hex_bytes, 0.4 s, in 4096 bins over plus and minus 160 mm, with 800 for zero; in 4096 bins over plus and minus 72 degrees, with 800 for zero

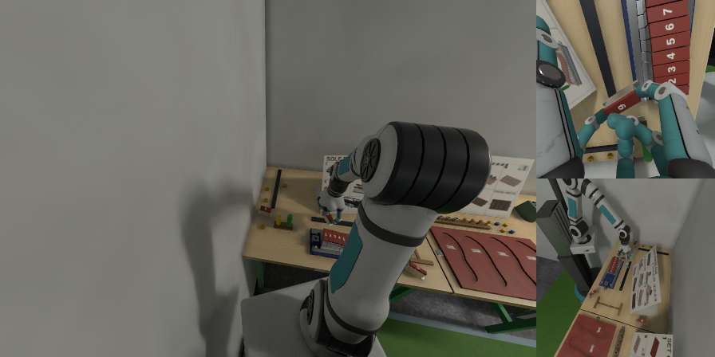R 257 664 465, -1 100 1, -96 -1 -28, 92, tips 0 -125 123, 34 -10 148, -9 -13 117, 13 -18 90, -32 -11 147. Base. Camera 1574, 0 69 72, 100 0 0

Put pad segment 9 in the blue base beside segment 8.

B994507C380180291A69D800800800800800800800800800800800800800800800800800800
